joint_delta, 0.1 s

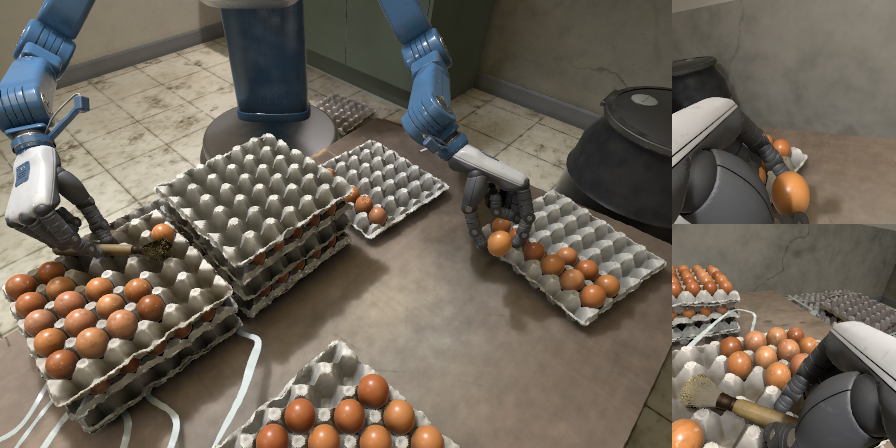R joints 34 34 -34 89 -136 48 -142, 867 -190 488, 14 47 -87, 99 -4 14, 3, tips 22 50 177, 22 85 178, 9 64 89, -14 60 80, -31 59 72. L joints 20 33 -15 90 -15 -76 102, 826 572 459, 52 11 -85, -15 -96 -22, 24, tips 21 -36 176, 22 -98 178, 9 -64 89, -15 -61 79, -31 -59 72. Torso joints 154. Camera 1392 247 1058, -71 0 -70, 0 100 0

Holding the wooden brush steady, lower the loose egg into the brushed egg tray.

R500500500499500500500497t501511497i501491497m500500500r500500500l501500500 L502496526484472436537485t501490498i501509498m500500500r500499500l501501501
